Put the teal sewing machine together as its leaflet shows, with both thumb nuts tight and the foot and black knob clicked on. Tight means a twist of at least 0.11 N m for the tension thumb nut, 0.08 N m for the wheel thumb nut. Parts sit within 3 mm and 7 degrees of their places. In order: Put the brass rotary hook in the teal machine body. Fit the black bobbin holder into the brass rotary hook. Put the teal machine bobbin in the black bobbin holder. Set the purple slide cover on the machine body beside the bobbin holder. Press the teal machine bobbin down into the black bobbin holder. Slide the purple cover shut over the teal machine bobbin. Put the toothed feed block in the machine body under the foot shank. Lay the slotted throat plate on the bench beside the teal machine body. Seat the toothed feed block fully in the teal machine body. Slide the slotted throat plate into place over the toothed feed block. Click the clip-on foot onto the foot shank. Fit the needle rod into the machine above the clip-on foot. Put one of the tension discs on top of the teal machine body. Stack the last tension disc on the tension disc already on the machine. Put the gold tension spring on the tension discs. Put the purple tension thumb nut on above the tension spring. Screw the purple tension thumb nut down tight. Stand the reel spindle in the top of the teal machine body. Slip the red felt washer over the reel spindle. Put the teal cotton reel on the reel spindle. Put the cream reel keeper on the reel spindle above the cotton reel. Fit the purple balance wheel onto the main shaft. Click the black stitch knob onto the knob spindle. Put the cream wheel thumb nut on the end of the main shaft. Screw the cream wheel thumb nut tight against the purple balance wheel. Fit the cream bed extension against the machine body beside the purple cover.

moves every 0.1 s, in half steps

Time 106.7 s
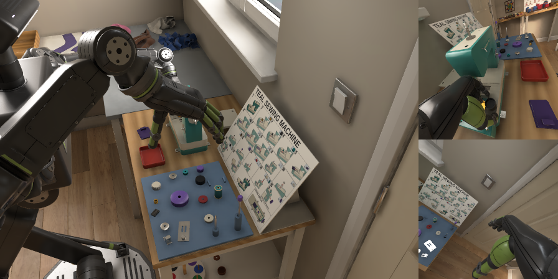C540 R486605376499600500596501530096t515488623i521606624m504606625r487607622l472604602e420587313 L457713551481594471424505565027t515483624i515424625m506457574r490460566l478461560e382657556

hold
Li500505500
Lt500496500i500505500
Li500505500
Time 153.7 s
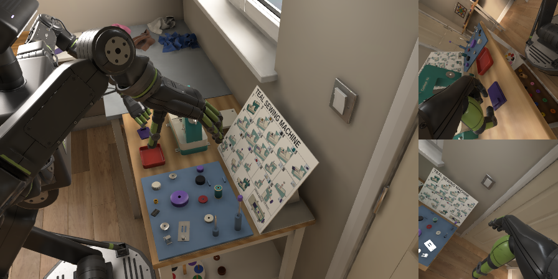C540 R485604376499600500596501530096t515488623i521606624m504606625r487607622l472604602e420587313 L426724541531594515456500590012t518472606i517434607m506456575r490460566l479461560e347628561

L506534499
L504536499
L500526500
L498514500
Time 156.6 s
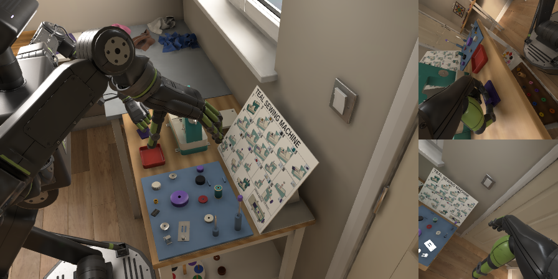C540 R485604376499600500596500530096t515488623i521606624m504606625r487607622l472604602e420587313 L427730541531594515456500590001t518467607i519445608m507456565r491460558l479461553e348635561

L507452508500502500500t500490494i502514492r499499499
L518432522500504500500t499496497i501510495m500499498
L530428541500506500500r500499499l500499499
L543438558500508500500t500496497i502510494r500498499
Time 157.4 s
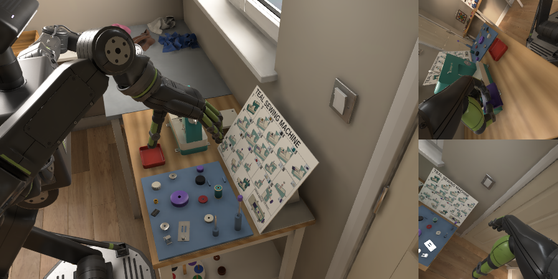C540 R485604376499600500596500530096t515488623i521606624m504606625r487607622l472604602e420587313 L443709562532594512465500594001t518467607i522446609m507455563r490457556l478458551e354641561

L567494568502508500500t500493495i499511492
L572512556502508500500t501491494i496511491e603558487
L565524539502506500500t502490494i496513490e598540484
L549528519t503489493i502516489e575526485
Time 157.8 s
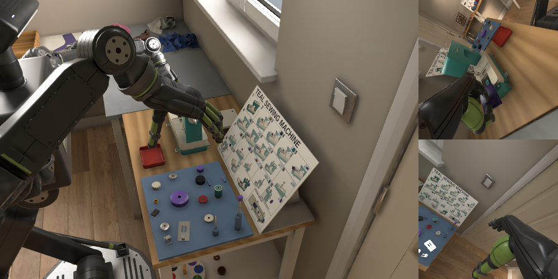C540 R485604376499600500596500530096t515488623i521606624m504606625r487607622l472604602e420587313 L456710574533594510470500595002t517467607i519444609m507455563r490457556l478458551e374654558

L529524506t502487492i504517488e547514492
L512510501502500500500t502488492i503516489
L500500500t502490493i503514490
Lt501494495i502510493m500499499
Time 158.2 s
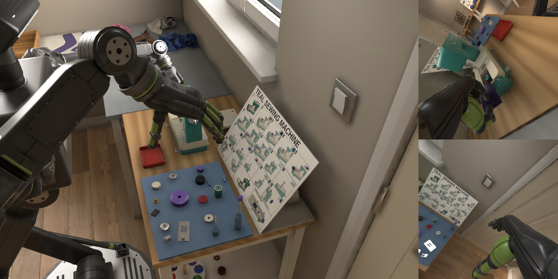C540 R486604376499600500596501530096t515488623i521606624m504606625r487607622l472604602e420587313 L462714576532594510470500596002t518467608i519445609m507455563r490457556l478458551e380656557

Lt501495496i502509494
hold
hold
hold
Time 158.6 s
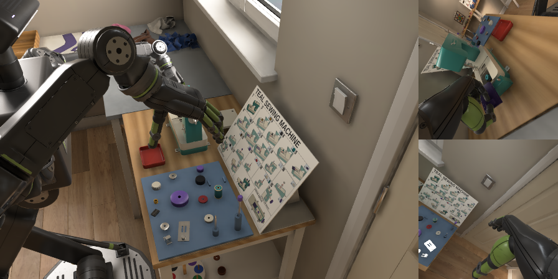C540 R486604376499600500596501530096t515488623i521606624m504606625r487607622l472604602e420587313 L462714576532594511470499596002t519467608i519446608m507454562r490457556l478458551e380656557

hold
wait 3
L496498499
hold
L498496500
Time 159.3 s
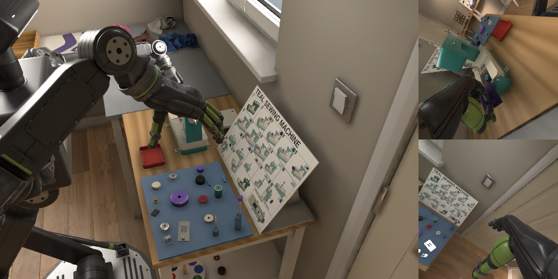C540 R486605376499600500596501530096t515488623i521606624m504606625r487607622l472604602e420587313 L461714576532594511470499596002t519467608i519446608m507454562r490457556l478458551e380656557

hold
hold
L498498498501498504500
L498498498502496511500t499494495i502508495m500501501
L498498498501496515500
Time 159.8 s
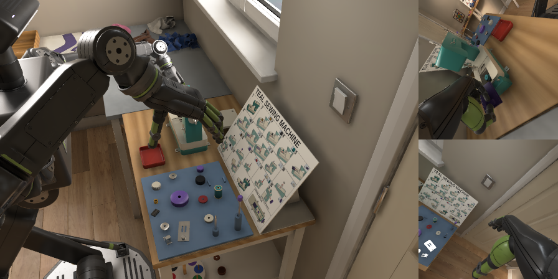C540 R486604376499600500596501530096t515488623i521606624m504606625r487607622l472604602e420587313 L461714576529595512469498595002t519467608i519446608m507454562r490457556l478458551e381656557

L498498498501494516500
L499498496501494515500
L497498495501496515500
L497498497501496515500
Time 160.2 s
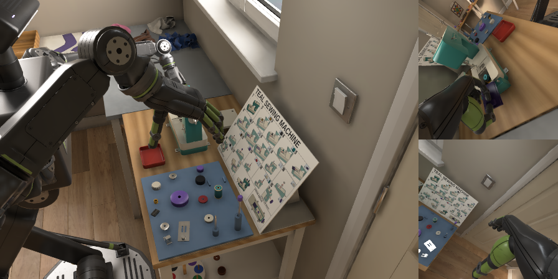C540 R486605376499600500596501530096t515488623i521606624m504606625r487607622l472604602e420587313 L461714575517598513466493594001t518467607i521446608m507455563r490457556l478458551e384655557

L498498498501494515500
L499500496501494515500
L499498496501496515500
L498502498
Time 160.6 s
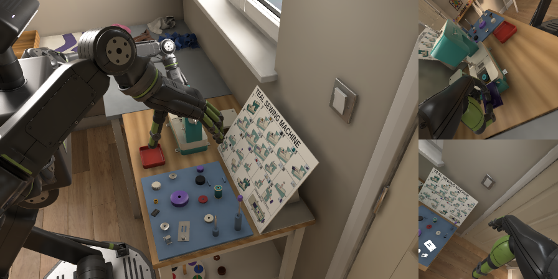C540 R486605376499600500596501530096t515488623i521606624m504606625r487607622l472604602e420587313 L460715575505599514463489592001t518467607i521445608m507455563r490457556l478458551e389654556

L498504498
L496508499500498502500
L498508500
L497504497
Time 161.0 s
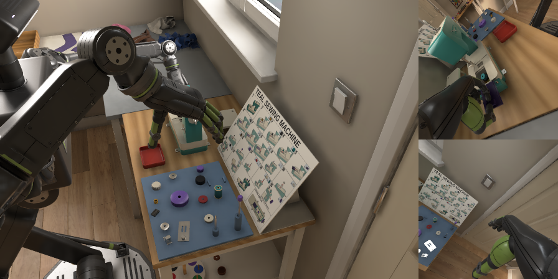C540 R486604376499600500596501530096t515488623i521606624m504606625r487607622l472604602e420587313 L460716575504599514463488592001t518467607i521446608m507455563r490457556l478458551e390655555

L493500496500502502500
L489500496t500494495
L491500494500502502500t500492494i499510495
L497498495499506504500t501490493i500511494
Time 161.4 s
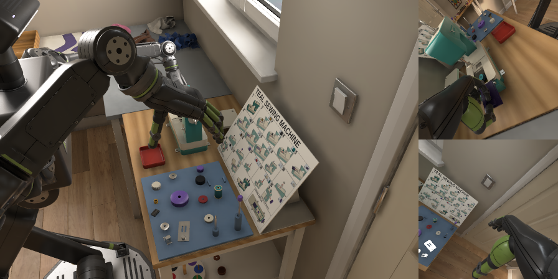C540 R486605376499600500596501530096t515488623i521606624m504606625r487607622l472604602e420587313 L459717575503599514464488592002t518467608i521446608m507455563r490457556l478458551e389655555

L498498498500500500500t501489492i500512493
Lt502488491i501513492
L498496500
hold
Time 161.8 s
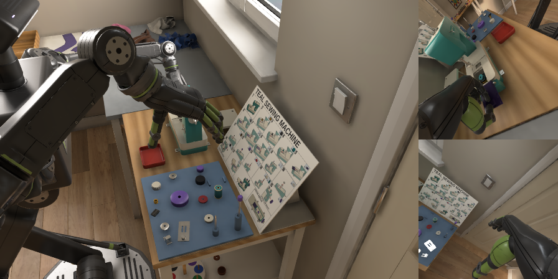C540 R485604376499600500596501530096t515488623i521606624m504606625r487607622l472604602e420587313 L458717575502599513464488592002t518467608i519446608m507455563r490457556l478458551e389655555

hold
hold
Lt501489492i502511493m500499499
L500498498500506500500t501494495i501507496r500499499l500500499
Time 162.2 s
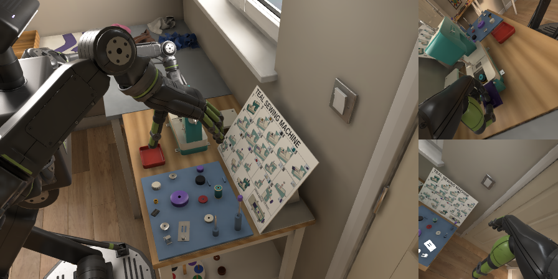C540 R486605376499600500596501530096t515488623i521606624m504606625r487607622l472604602e420587313 L459717575502599513464488592002t518467608i519446608m507455563r490457556l478458551e389655555

L504498499500512502500
L507498497497516503500
L508498493497516503500l501500500
L508500493499516504500t501492494i502509495m500501501l501500501
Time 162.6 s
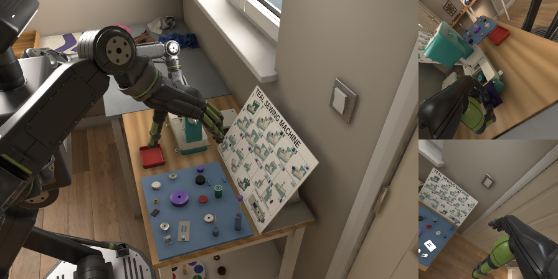C540 R486604376499600500595501530096t515488623i521606624m504606625r487607622l472604602e420587313 L460717575502599512474489596002t519468608i519446608m507454562r490456555l478458550e396654553

L498496498500500500500t500490493i502510494r500500501
Lt499489492i502511493
hold
L498498498
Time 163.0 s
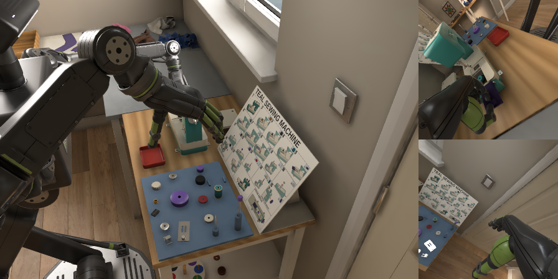C540 R485604376499600500596501530096t515488623i521606624m504606625r487607622l472604602e420587313 L459717575502599512474489596002t519467608i519446609m507455563r490456556l478458551e396654553

hold
hold
L503496505500506498500t500488492i502513492
L506494510499510496500t500487491i503514491
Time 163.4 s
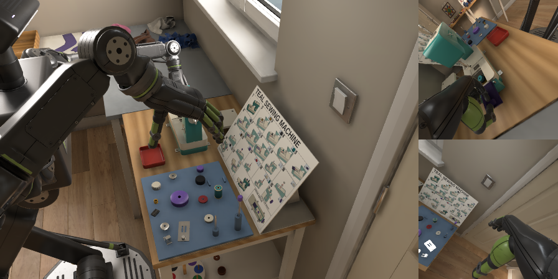C540 R486604376499600500596501530096t515488623i521606624m504606625r487607622l472604602e420587313 L460717575502599512475489596002t519467608i519445609m507455563r490456556l478458551e397654553

L504492511t500491493i502510493
L500490508t499494495i500508495r499500499
L497486503500496500500
L494486499500490500500i502508495
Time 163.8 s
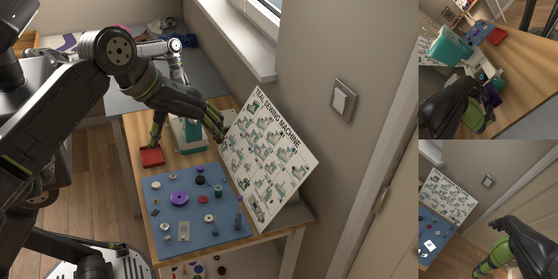C540 R486605376499600500596501530096t515488623i521606624m504606625r487607622l472604602e420587313 L461715577504599511477490597002t518467607i518445609m507455563r490457556l478458551e400653552

L494490499
L496494499
hold
hold
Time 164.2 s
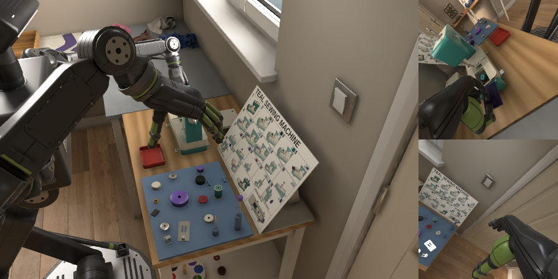C540 R486604376499600500596501530096t515488623i521606624m504606625r487607622l472604602e420587313 L460714577503599511474490596001t518467607i520445609m507455563r489457556l478458551e397653553

hold
hold
hold
L498498498498494500500
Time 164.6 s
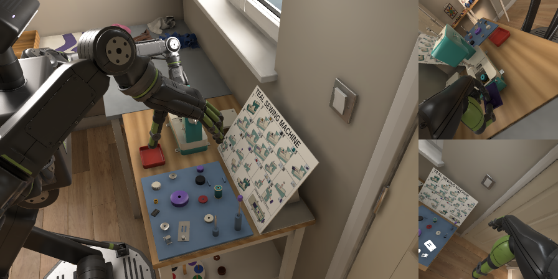C540 R486604376499600500596501530096t515488623i521606624m504606625r487607622l472604602e420587313 L460714577503599511473490596001t518467607i520445609m507455563r489457556l478458551e397653553

L498498498496488499500
L499496496496484499500
L497496495497482497500
L497498495497482497500
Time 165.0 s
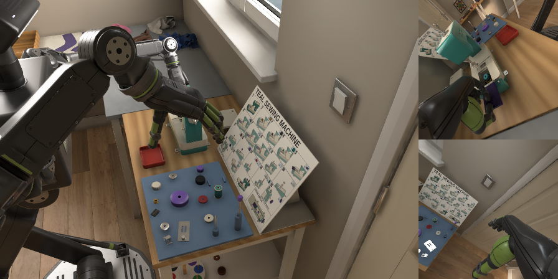C540 R486605376499600500596501530096t515488623i521606624m504606625r487607622l472604602e420587313 L460714576503600509461493592001t518467607i520445609m507455563r489457556l478458551e393654554

L497498495494482499500
L499496496494482499500t500496497i501509494
L499498496497482497500
L499500496497486497500
